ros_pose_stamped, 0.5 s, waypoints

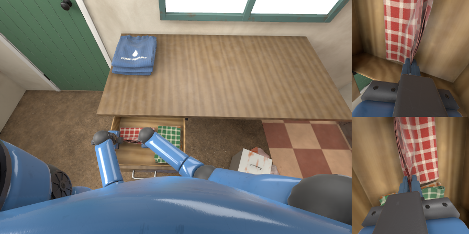R 393 184 725, 21 18 -96, 98 1 21, 11. L 389 344 724, 29 0 -96, -96 -1 -29, 5. Base. Camera 95 3 1595, 47 2 -88, 4 -100 0
right_pose: {position: {x: 0.3930, y: 0.1844, z: 0.7246}, orientation: {x: 0.690, y: 0.710, z: 0.138, w: 0.014}}
right_gripper: {position: 0.0114}
left_pose: {position: {x: 0.3892, y: 0.3438, z: 0.7244}, orientation: {x: -0.704, y: 0.694, z: -0.105, w: 0.105}}
left_gripper: {position: 0.0049}
base: {forward: 0.0000, left: 0.0000, turn_left: 0.000}

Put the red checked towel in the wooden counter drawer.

right_pose: {position: {x: 0.3782, y: 0.1838, z: 0.7069}, orientation: {x: 0.687, y: 0.714, z: 0.134, w: 0.011}}
right_gripper: {position: 0.0063}
left_pose: {position: {x: 0.3742, y: 0.3431, z: 0.7074}, orientation: {x: -0.704, y: 0.696, z: -0.098, w: 0.100}}
left_gripper: {position: 0.0000}
base: {forward: 0.0000, left: -0.0001, turn_left: 0.000}
